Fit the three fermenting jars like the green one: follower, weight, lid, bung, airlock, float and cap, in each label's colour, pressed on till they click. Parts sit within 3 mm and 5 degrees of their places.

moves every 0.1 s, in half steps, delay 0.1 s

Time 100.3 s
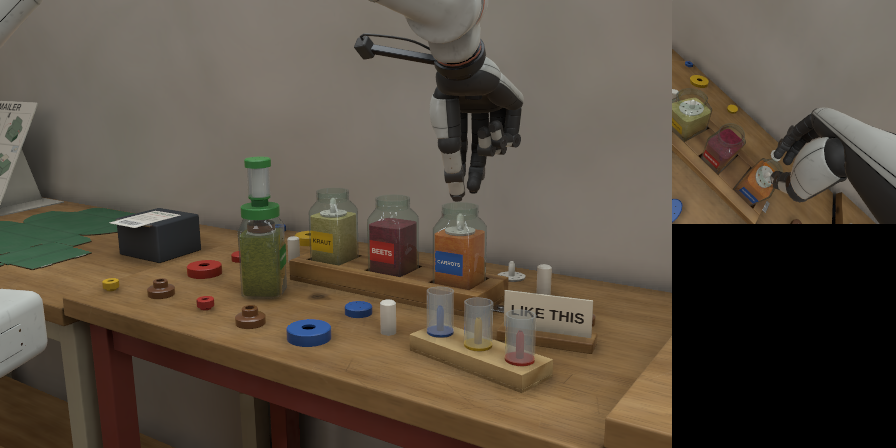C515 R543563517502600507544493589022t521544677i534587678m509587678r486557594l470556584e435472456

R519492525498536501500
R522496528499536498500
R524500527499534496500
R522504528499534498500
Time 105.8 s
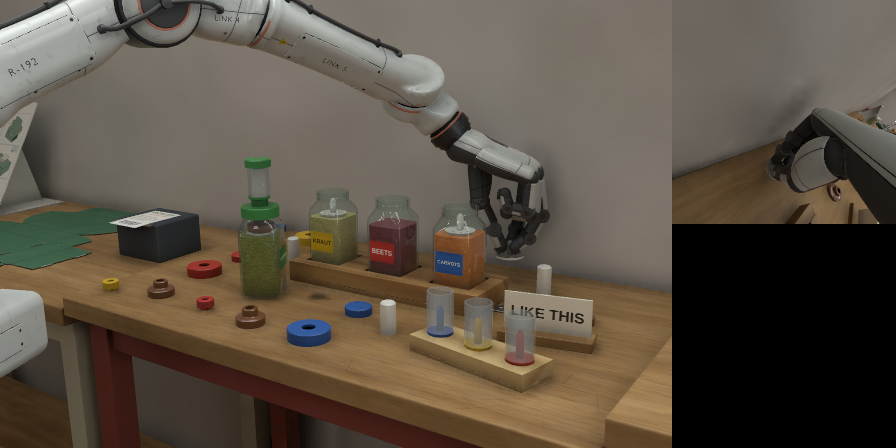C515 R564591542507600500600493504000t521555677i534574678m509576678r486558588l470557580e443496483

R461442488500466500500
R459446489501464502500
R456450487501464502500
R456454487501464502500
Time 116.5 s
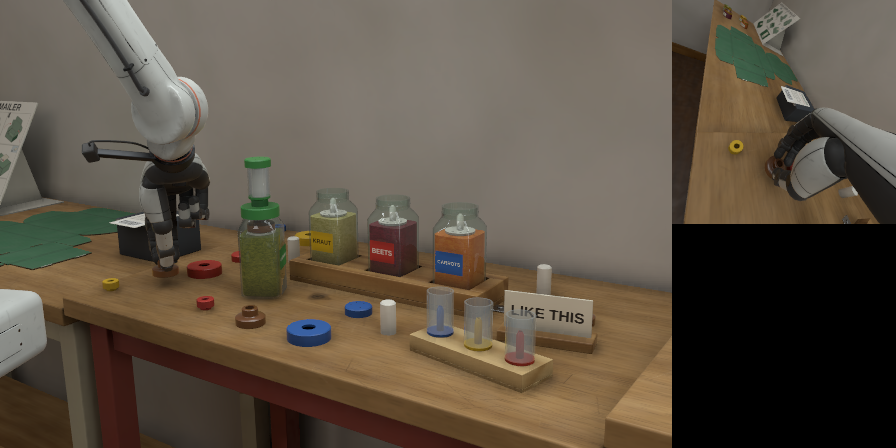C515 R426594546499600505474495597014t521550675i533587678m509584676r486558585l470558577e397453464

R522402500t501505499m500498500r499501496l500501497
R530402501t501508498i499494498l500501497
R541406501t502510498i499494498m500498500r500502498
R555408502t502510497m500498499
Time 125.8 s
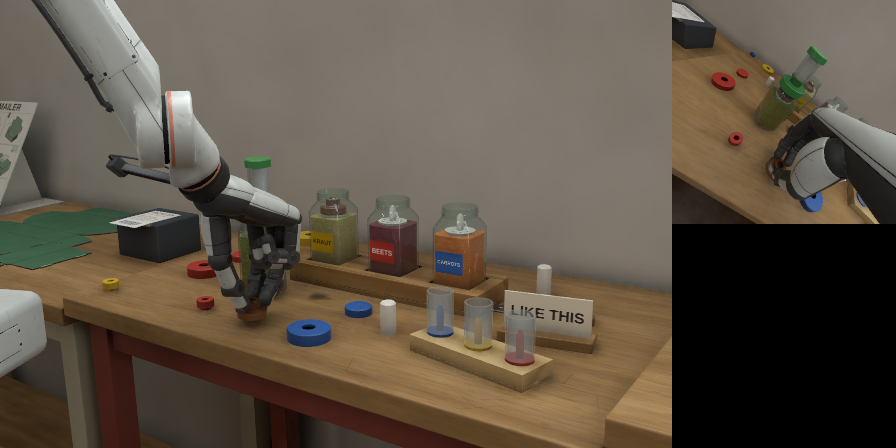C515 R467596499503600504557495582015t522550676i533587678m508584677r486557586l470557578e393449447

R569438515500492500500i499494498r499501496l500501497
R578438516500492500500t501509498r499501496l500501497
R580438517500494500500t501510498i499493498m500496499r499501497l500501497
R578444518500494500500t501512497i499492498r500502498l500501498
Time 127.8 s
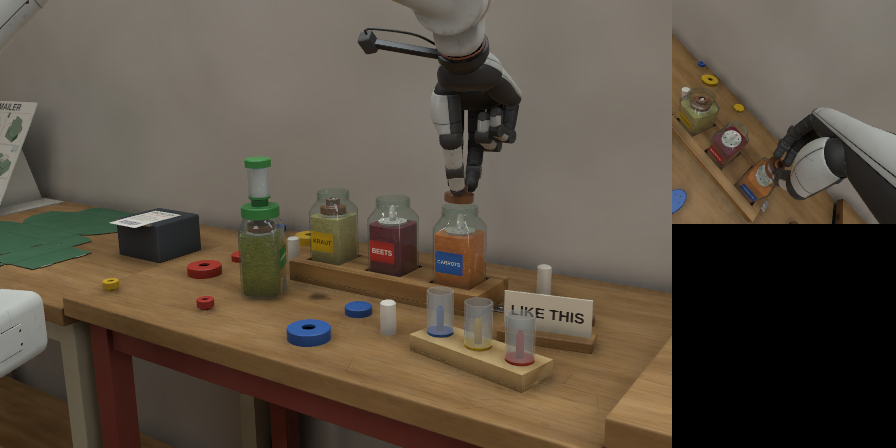C515 R542562516501600505535495593014t521550676i534587678m509583678r486561579l469559572e436473456

R497498499i499495498
Rt501509498i499495499m500497499
R497500497500500496500
R498504494
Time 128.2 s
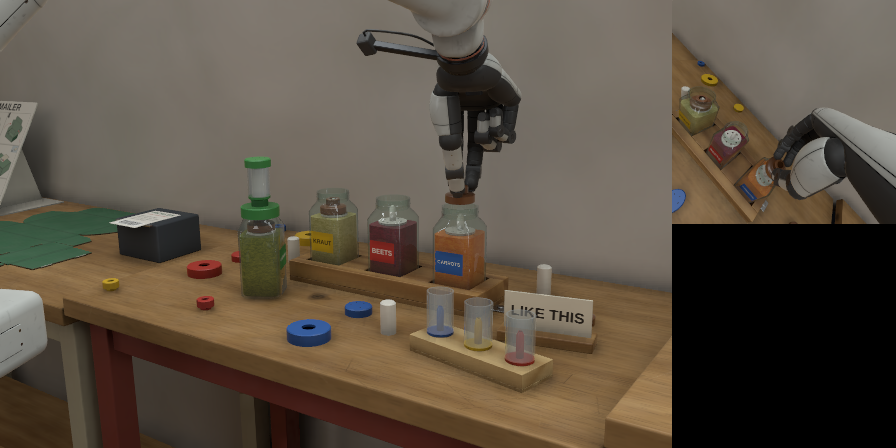C515 R542563516502600505535495593013t522549676i534585677m509583677r486561579l469559572e436473456

hold
R499502498t500510497i499494498m500496498
R498506501
R498510501i498493498
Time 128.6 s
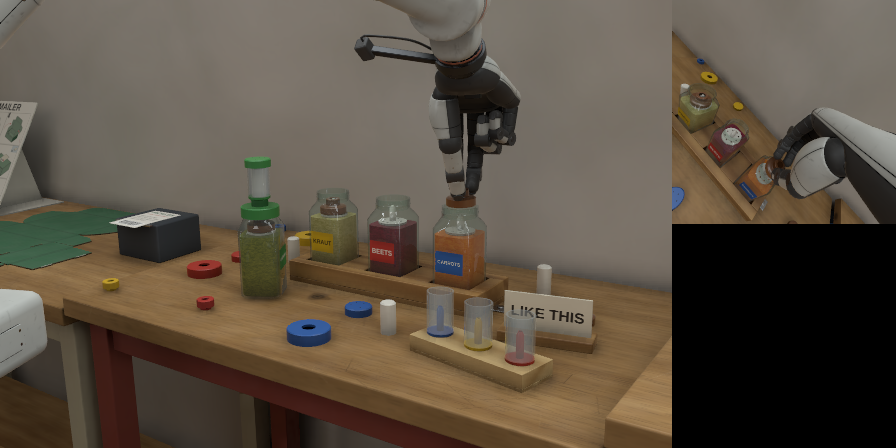C515 R542564516504600505535494593013t522550676i534585678m509583677r486561579l469559572e436472456

R497510499
R497506499t500511497
R497502499m500496498
hold
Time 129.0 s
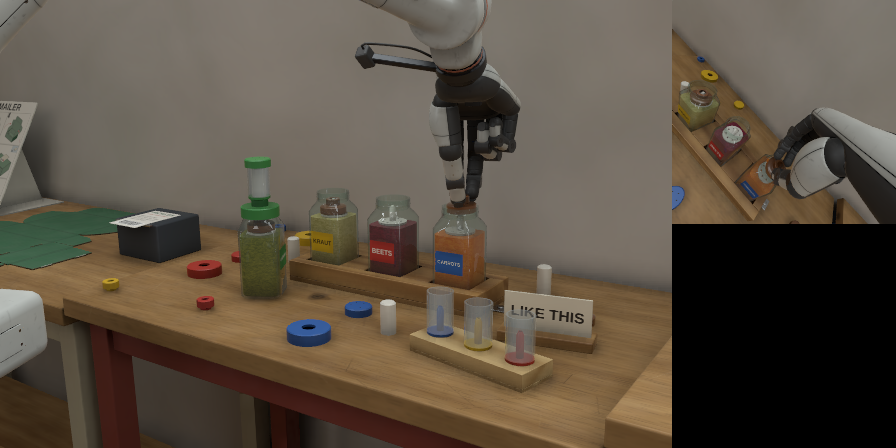C515 R542566516504600505535494593013t522550676i533585678m509583677r486561579l469559572e436473456

Rt500512496m500495498
hold
R497498499t500507498i499495499m500497499
Rt500501500i500499500m500499500
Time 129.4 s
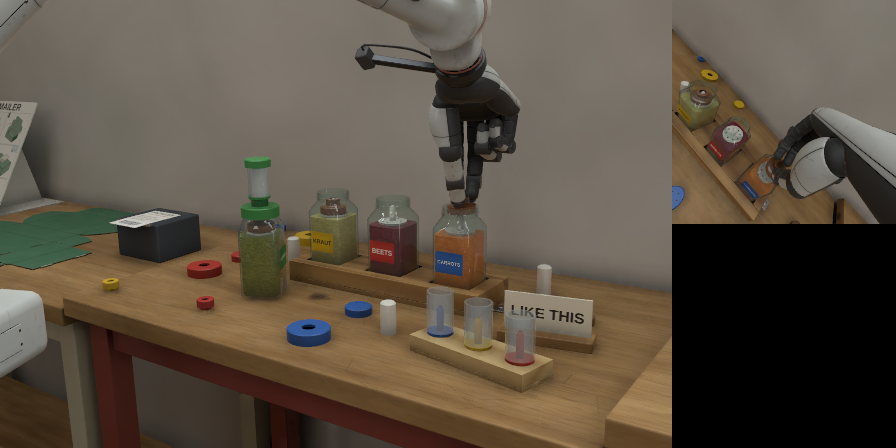C515 R542566516504600505535494593013t522550676i533585678m509583677r486561579l469559572e436473456

Rt500499500i500501500m500501500
Rt500498500i500502500m500502500
Rt500498500m500502500
Rt500498500i500503500m500503500
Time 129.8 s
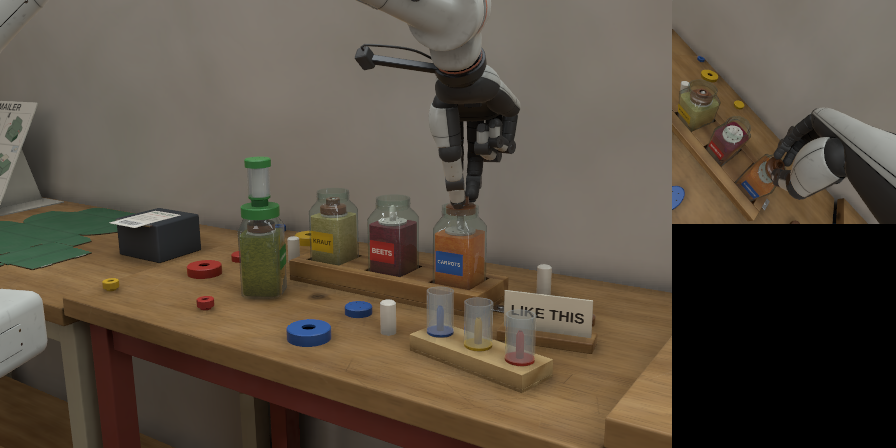C515 R542566516504600505535494593016t522548676i533587678m509584677r486561579l469559572e436473456

Rt500497500i500502500m500503500r500500504l501498504
Rt500497500m500503500r500498505l500498504
Rr500497510l501497508
Rl501498506
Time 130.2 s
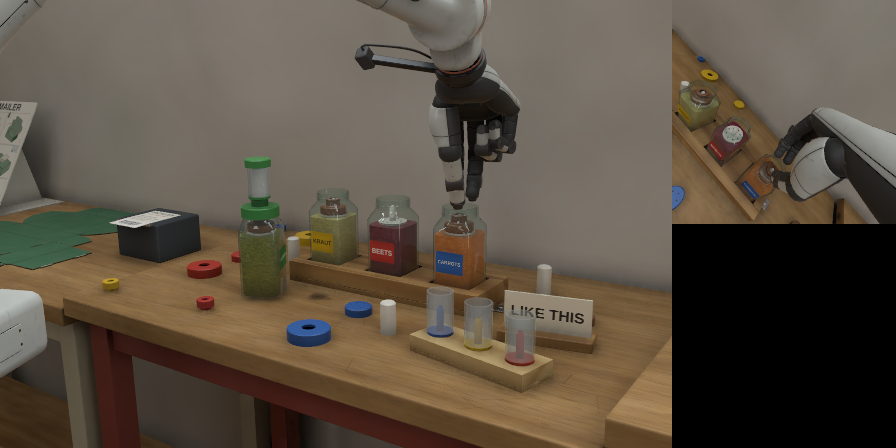C515 R542566516504600505535494593022t522545676i533589678m509588677r486560583l469557575e436473456

R501490497t500497500i500502499m500503500r500500505l501500505
R508470493500502500500r500500503l500500502
R523464482500508500500r500500503l500500503
R549488465500512500500
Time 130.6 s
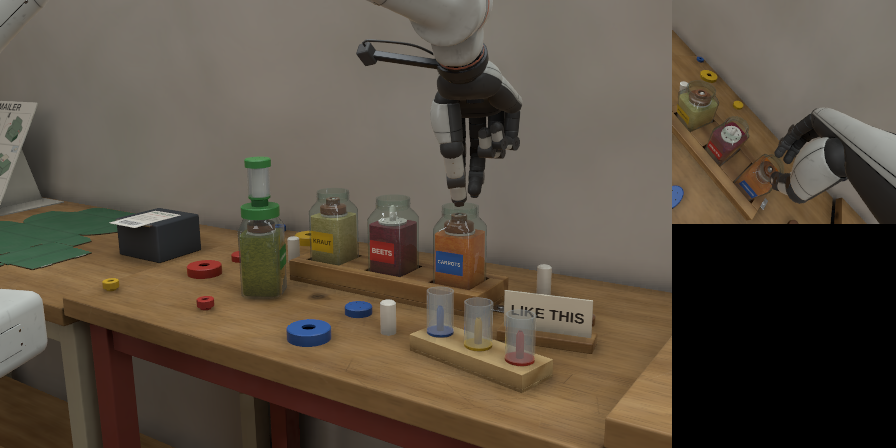C515 R543564515504600505535494593027t522543676i533590678m509591678r486558590l469556582e436473456

R566522454500512500500r500499502l501500502
R571542452501512502500
R566550456500512500500
R565556457499512498500
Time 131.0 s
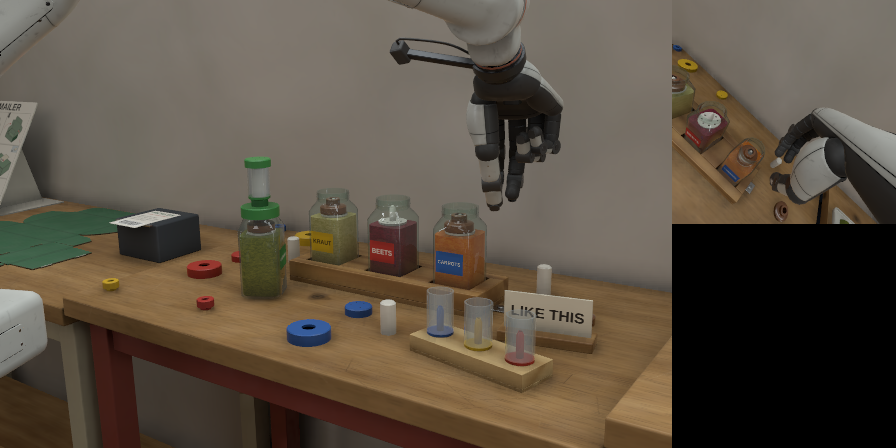C515 R556566506503600505544495590028t521542676i533591678m509591678r486557593l470556584e444481453

R561560458501512497500
R559566459502512499500
R554568463501512497500
R548568470499510498500
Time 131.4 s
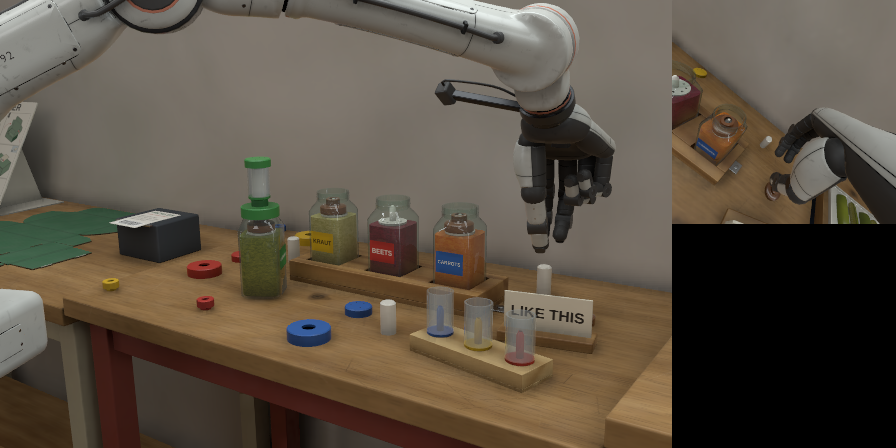C515 R570580497502600505551495586028t521542676i533591678m509591678r486557593l470556584e455497451

R538564476499508498500
R522554485501506497500
R509534494501504497500
R501514497
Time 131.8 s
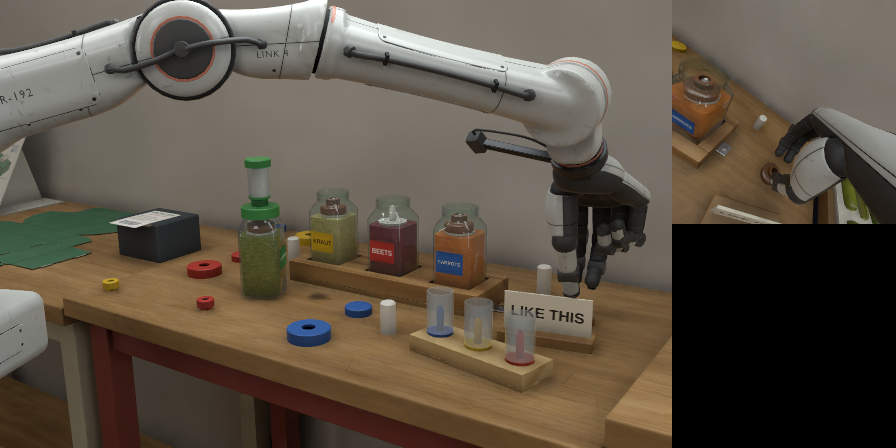C515 R578594492502600504557495582028t521542676i533591678m509591678r486557593l470556584e460512449

R500500500
hold
hold
R498512501t500504500i500497500m500496500
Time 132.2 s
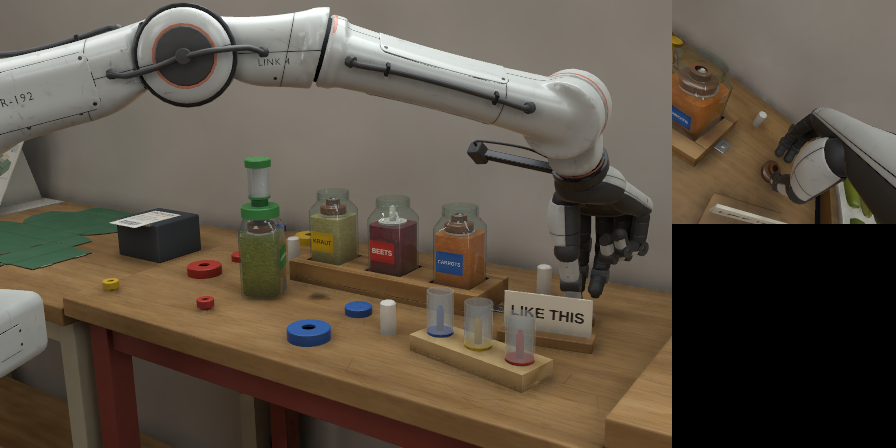C515 R579596492503600505557495582028t521542676i533591678m509591678r486557593l470556584e461513449

R498522501
R497524499
R497516499499502498500i500501500m500499500
R497508499t500506498i500498499m500498499r500501498l500500498
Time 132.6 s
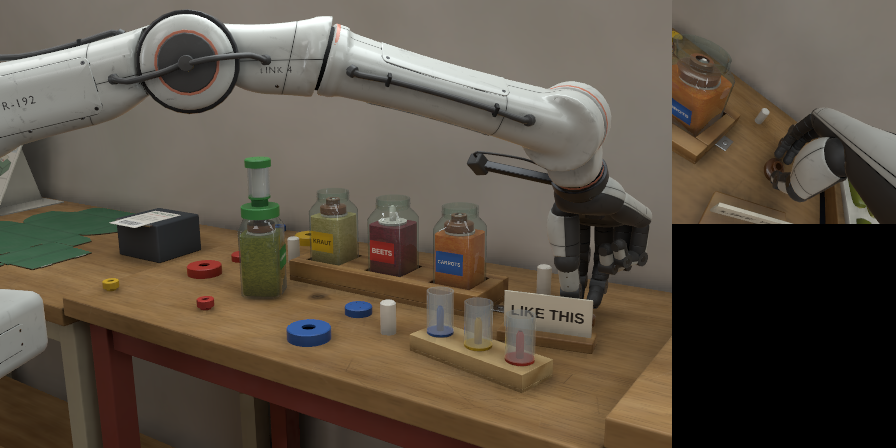C515 R579600492503600504557495582021t522545676i533588678m509588678r486557593l470556584e461515449

Rt500499500i500501500m500501500r500500501l500500501
Rt500504499i500498500m500498499r500500499l500500499
Rt501508498i500497500m500496499r500500496l501501497
Rt501512497i499494499m499494498r500500496
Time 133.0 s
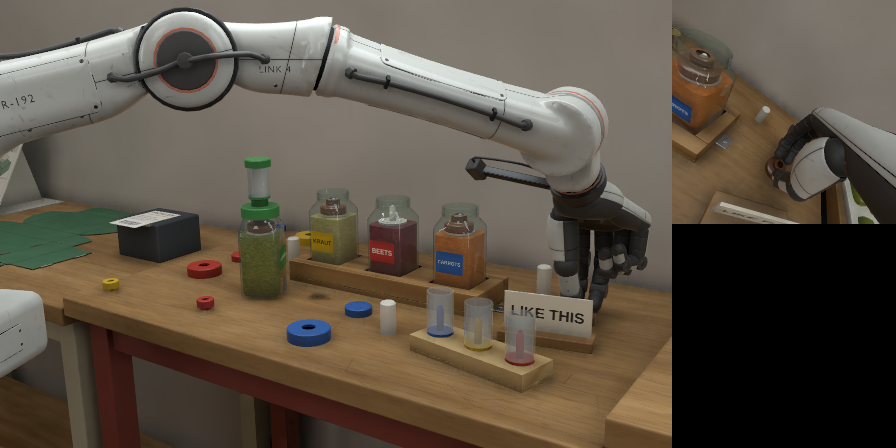C515 R579601492503600504558495581018t522548675i533588677m509587677r486557593l470556584e461514449

Rr500500496l501501496
Ri499493498m500496499r500500496l501501497
R498498501l500501497
R498490501t501510497i499492497r500501496l500501497
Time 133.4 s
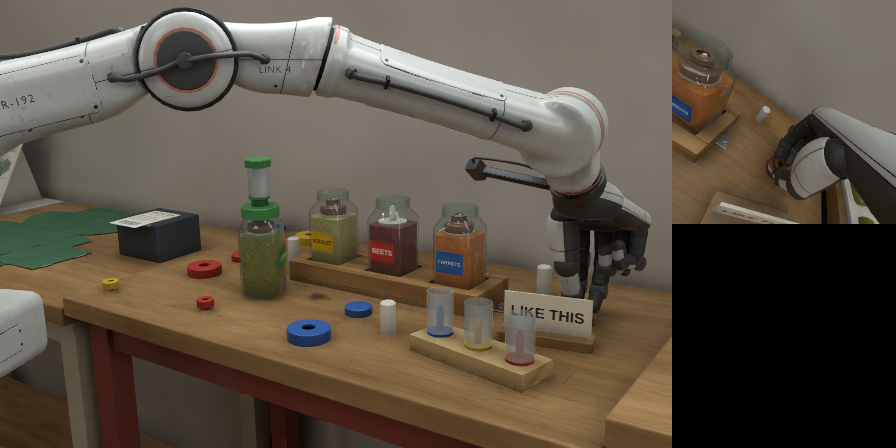C515 R579601492503600504558495581014t522551675i534588678m509583676r486557587l470557579e461514449

R498478501i499492498r499501496l500501497
R496458500500498500500r499501496l500501497
R492440501500496500500m500496499r499501496l500501497
R485416506500494500500l500501497
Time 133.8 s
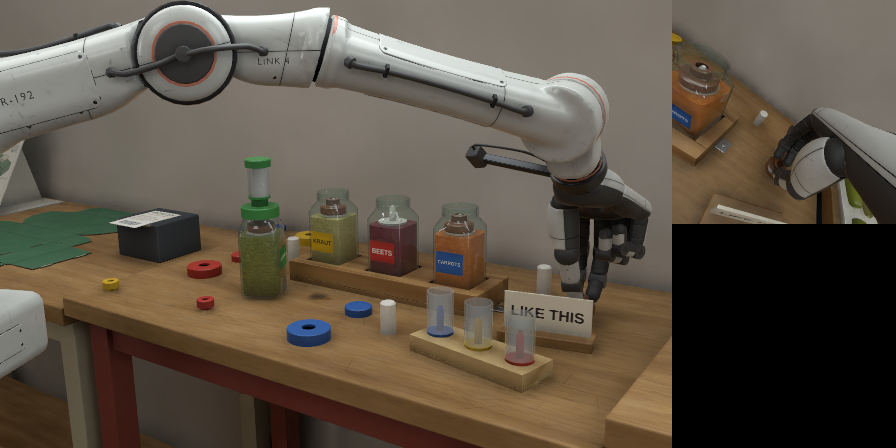C515 R578595492503600504557495582012t522551675i534586678m509583677r486558583l469559575e461512449

R476402514500492500500t501510497m499495498r500502498
R464402523500488500500t501511497
R452408530500486500500
R441420537499484503500r499502499
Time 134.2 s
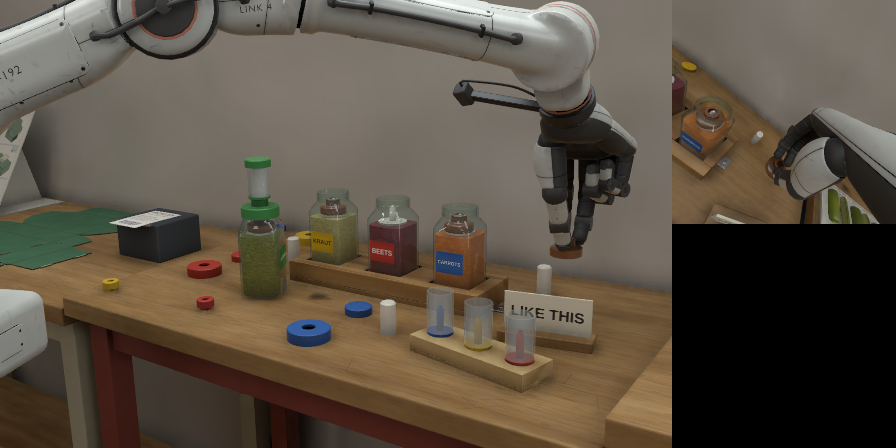C515 R573575496504600505551494586012t522551675i534586678m508583677r486560580l469560572e456501450

R432426545499484503500
R425440550501482502500
R420450552501482502500
R417462555499482503500
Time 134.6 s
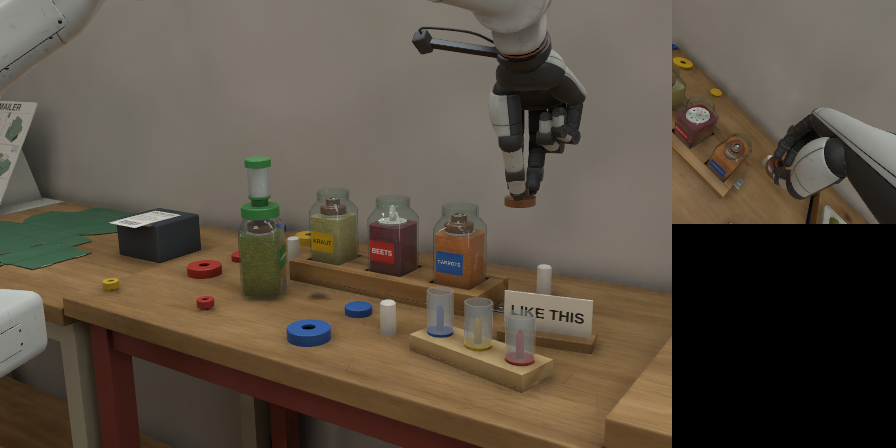C515 R559561506504600505540494592012t522551675i534586678m508583677r485561579l469560572e447485453

R412468559499480503500
R410480560499480503500
R408488561501478504500
R410496560501478504500
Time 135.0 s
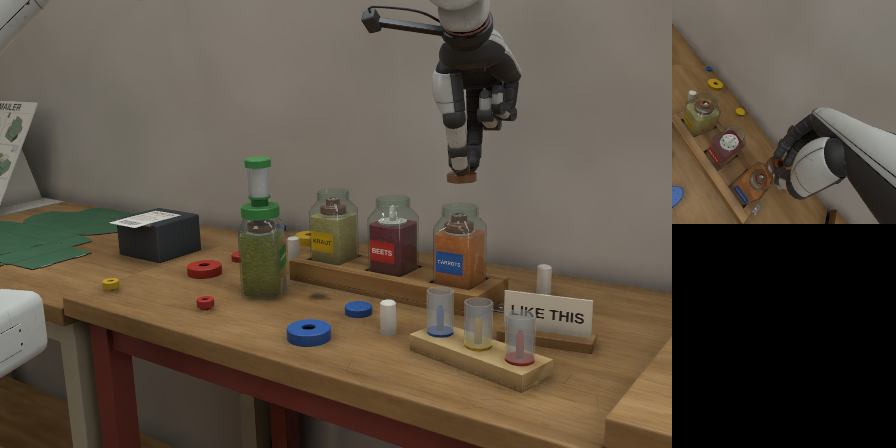C515 R540555519503600504526495596012t522551675i534586678m508583677r485561579l469560572e437474456

R412506559501478502500
R420518554499478503500
R434526544499480503500
R458530525501486502500
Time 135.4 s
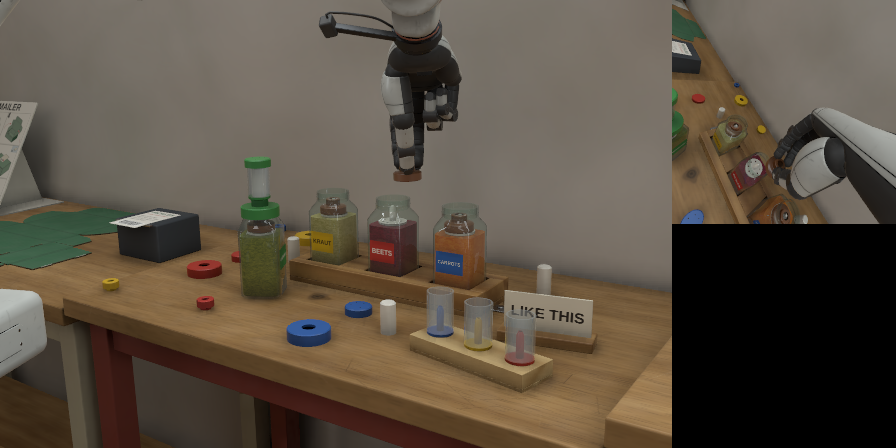C515 R522557531502600505510495599012t522552675i534586678m508583677r485561579l469560572e429468460

R484528509501492502500
R496518500
hold
R497496499503500501500
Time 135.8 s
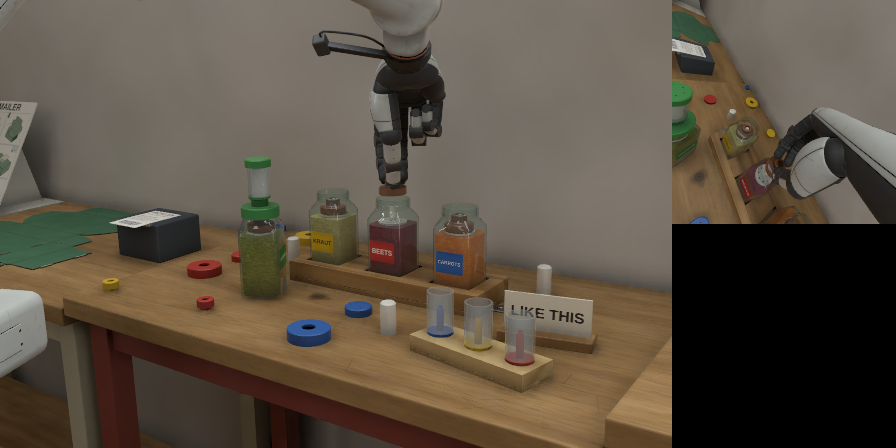C515 R519563533501600505505495600012t522552675i534586678m508583677r485561579l469560572e429468462

hold
Ri499493498
R497498499
R499500496499500503500
R500502494500500504500
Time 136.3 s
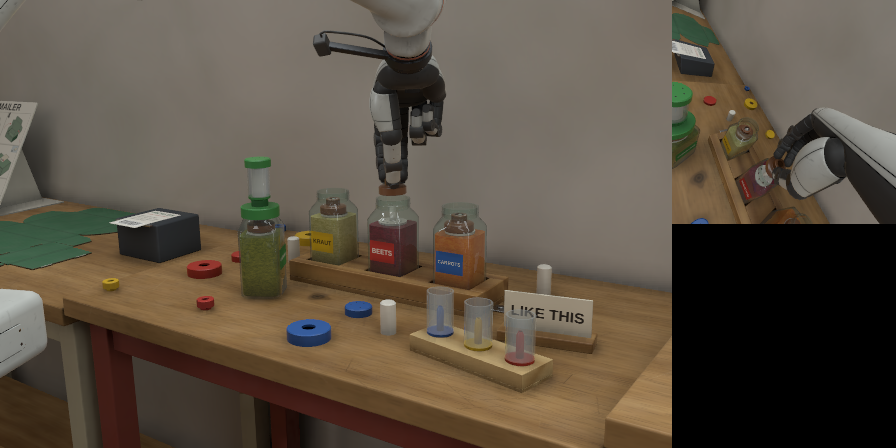C515 R519562533500600506505494600012t522551675i534586678m508583677r485561579l469560572e430469461

R500504494
R499504496
R497504499
R497508499
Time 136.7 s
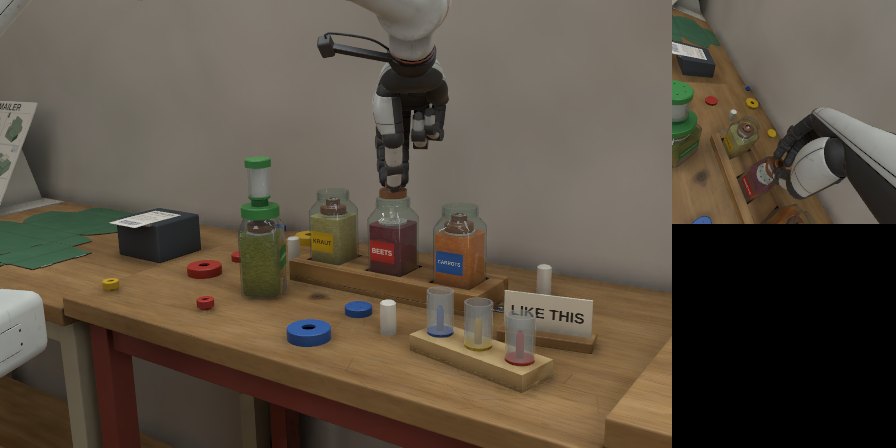C515 R519564532498600505505495600012t522551675i534586678m508583677r485561579l469560572e431470461

R497510499
R497510499
hold
R496500500
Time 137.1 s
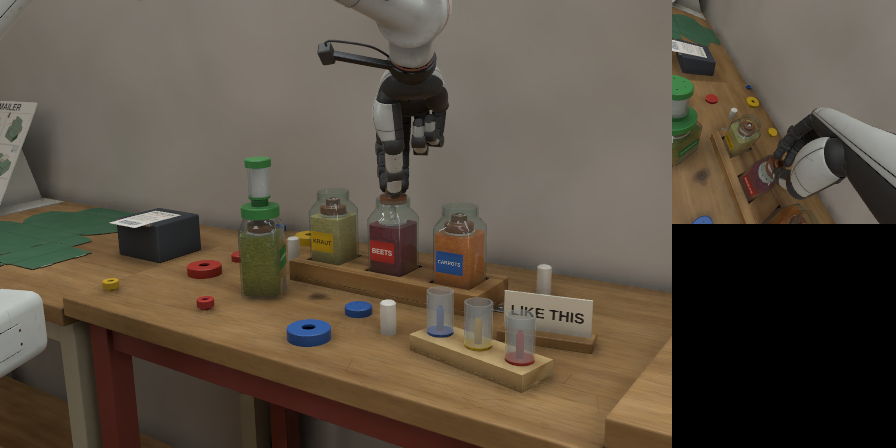C515 R519566532498600505505495600012t522551675i534586678m508583677r485561579l469560572e431470462

hold
hold
Rt500508498i499495499m500496499
Rt500503499i500498499m500499499
